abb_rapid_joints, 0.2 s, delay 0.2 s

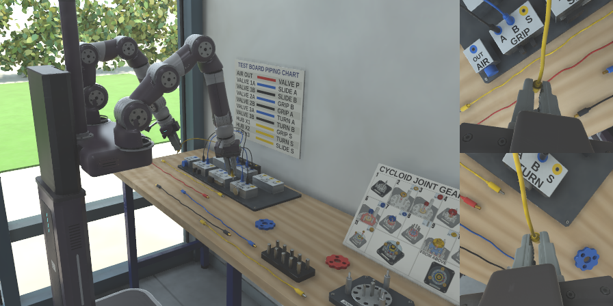R joints 7 44 0 124 -67 -3 15, 447 -221 896, 23 3 -97, 71 -69 15, 11. L joints -2 -5 76 88 -67 -5 24, 423 158 901, 38 -9 -92, -67 -71 -21, 12. Torso joints 745. Base. Camera -546 -1552 1517, 56 76 -31, 81 -59 1
T_ROB_R: MoveAbsJ [6.6,44.4,-0.1,123.8,-67.2,-3.5,14.7], vmax, fine, tool0;
T_ROB_R: g_MoveTo 11.3;
T_ROB_L: MoveAbsJ [-2.2,-5.4,75.9,88.4,-66.7,-4.8,24.0], vmax, fine, tool0;
T_ROB_L: g_MoveTo 11.6;
Set_torso [745.2];
Set_base [0.0,0.0,0.0];

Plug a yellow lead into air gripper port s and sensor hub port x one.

T_ROB_R: MoveAbsJ [17.3,60.5,-11.3,110.4,-99.7,-18.9,46.5], vmax, fine, tool0;
T_ROB_R: g_MoveTo 0.3;
T_ROB_L: MoveAbsJ [-2.6,-2.5,85.7,75.5,-52.5,-18.9,21.1], vmax, fine, tool0;
T_ROB_L: g_MoveTo 0.4;
